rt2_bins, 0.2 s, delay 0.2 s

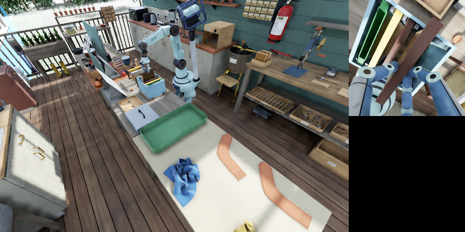R 388 -17 260, 5 8 -100, 3 -100 -8, 12, tips 0 -25 147, 4 6 146, -8 5 143. Base. Camera 1000 1305 984, -41 -58 -70, -79 61 -5

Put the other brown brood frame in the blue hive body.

0 128 128 113 128 128 128 255 128 128 128 128 128 128 127 127 128 128 128 128
